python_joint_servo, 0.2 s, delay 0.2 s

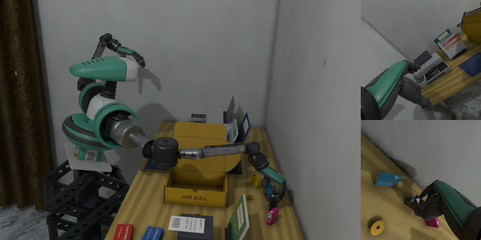R joints 93 74 -74 65 59 -62 25, 589 -654 828, -12 -18 -98, 85 -53 -1, 14, tips 15 27 125, 16 68 126, 6 44 75, -10 40 66, -22 39 60. L joints 134 94 -47 121 126 -93 12, 309 286 1189, 26 -17 -95, -79 53 -31, 96, tips 15 12 123, 21 -106 124, 4 -106 125, -13 -107 122, -28 -104 102. Torso joints 135. Base. Camera -224 -1515 1534, 40 86 -33, 91 -41 3
right.servo_j([1.615, 1.286, -1.300, 1.130, 1.037, -1.076, 0.439])
right.gripper.move(0.014)
right.move_thumb(0.015, 0.027, 0.125)
right.move_index(0.016, 0.068, 0.126)
right.move_middle(0.006, 0.044, 0.075)
right.move_ring(-0.010, 0.040, 0.066)
right.move_little(-0.022, 0.039, 0.060)
left.servo_j([2.338, 1.636, -0.818, 2.105, 2.197, -1.629, 0.218])
left.gripper.move(0.096)
left.move_thumb(0.015, 0.012, 0.123)
left.move_index(0.021, -0.106, 0.124)
left.move_middle(0.004, -0.106, 0.125)
left.move_ring(-0.013, -0.107, 0.122)
left.move_little(-0.028, -0.104, 0.102)
torso.move(0.135)
base.move(0.000, 0.000, 0.000)

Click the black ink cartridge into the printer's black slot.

right.gripper.move(0.000)
right.move_thumb(0.015, 0.032, 0.125)
right.move_index(0.016, 0.062, 0.126)
right.move_middle(0.006, 0.044, 0.074)
right.move_ring(-0.010, 0.041, 0.066)
right.move_little(-0.021, 0.039, 0.060)
